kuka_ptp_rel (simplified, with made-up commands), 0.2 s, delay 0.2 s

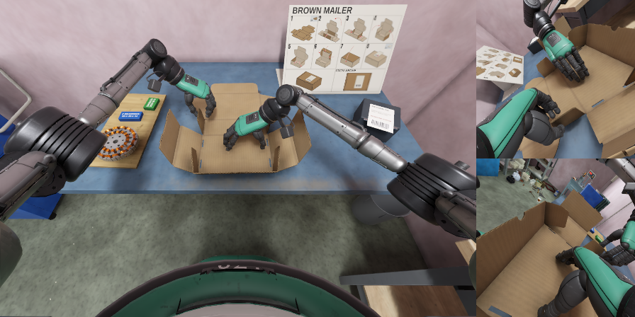R joints 52 27 -58 79 83 -67 -57, 487 -24 835, 1 3 -100, -2 100 3, 96, tips 15 -11 122, 21 104 125, 4 107 125, -12 107 122, -28 103 103. L joints 66 16 -45 40 81 -81 -78, 602 127 877, 0 1 -100, -3 100 1, 21, tips 15 -29 124, 21 -66 126, 4 -65 125, -12 -64 122, -28 -68 109. Torso joints 292. Base. Head 0 52. Camera 104 0 1335, 56 0 -83, 0 -100 0

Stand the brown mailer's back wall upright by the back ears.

R: GRIP(86.0)
R: SET_middle({middle_x 0.2, middle_y -1.7, middle_z 0.6})
L: GRIP(7.1)
L: SET_thumb({thumb_x 0.1, thumb_y -2.4, thumb_z 0.0})
L: SET_index({index_x 0.0, index_y 3.8, index_z 0.0})
L: SET_middle({middle_x 0.0, middle_y 4.3, middle_z 0.1})
L: SET_ring({ring_x 0.0, ring_y 4.0, ring_z -0.9})
L: SET_little({little_x -0.1, little_y 4.1, little_z 0.0})
